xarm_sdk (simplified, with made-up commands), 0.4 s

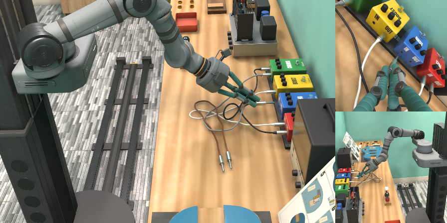R 674 14 45, 79 -1 -62, 62 -2 79, 9. Base. Camera 497 -1173 884, -7 80 -59, 100 4 -6
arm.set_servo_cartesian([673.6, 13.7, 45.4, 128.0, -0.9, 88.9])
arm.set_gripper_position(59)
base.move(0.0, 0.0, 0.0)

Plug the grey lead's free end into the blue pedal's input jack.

arm.set_servo_cartesian([679.1, 11.5, 44.5, 128.0, -0.9, 86.9])
arm.set_gripper_position(0)
